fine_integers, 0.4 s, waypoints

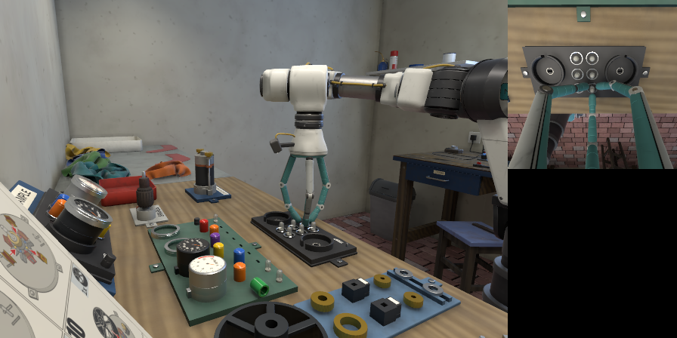R 442 -195 881, 0 0 -100, -34 -94 0, 17, tips 0 -15 199, 13 7 199, -13 8 199. Camera 746 386 1126, -30 -93 -20, -95 30 1
44170,-19490,88076,30938,-5441,-28,1736,0,-1467,19886,1295,750,19916,-1347,788,19950

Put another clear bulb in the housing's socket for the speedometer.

44975,-18644,90312,30932,-5445,-31,1879,0,-1573,19984,1305,768,19911,-1360,801,19945
